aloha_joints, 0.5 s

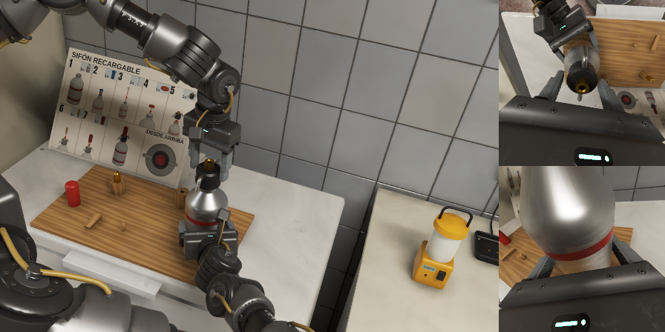R joints 59 37 -98 106 10 -18 -118, 562 -24 76, 56 77 -31, 81 -59 0, 96. L joints 126 -14 -136 76 -41 46 -161, 562 -25 239, 0 0 -100, -23 97 0, 64. Torso joints 774. Base. Camera -7 -607 842, 62 52 -58, 69 -72 10
[2.192, -0.245, -2.379, 1.326, -0.718, 0.795, -2.808, 0.58, 1.022, 0.638, -1.710, 1.842, 0.175, -0.318, -2.053, 0.87, 0.774, 0.000, 0.000, 0.000]

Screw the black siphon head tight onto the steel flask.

[2.106, -0.195, -2.136, 1.224, -1.102, 0.715, -1.896, 0.58, 1.021, 0.637, -1.710, 1.838, 0.176, -0.314, -2.053, 0.78, 0.775, 0.000, 0.000, 0.000]
